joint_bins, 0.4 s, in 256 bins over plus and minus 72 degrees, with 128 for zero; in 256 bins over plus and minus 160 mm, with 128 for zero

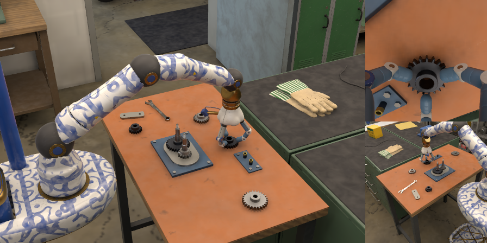R joints 3 53 9 65 -8 62 -22, 654 18 14, 1 0 -100, 88 48 0, 44, tips 0 -30 133, 26 15 132, -26 15 132. Torso joints 509. Base. Camera -28 -1233 1078, 31 76 -57, 92 -39 -2

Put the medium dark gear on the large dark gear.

128 128 128 128 128 128 128 53 128 132 128 125 126 128 132 126 128 128 128 128 128
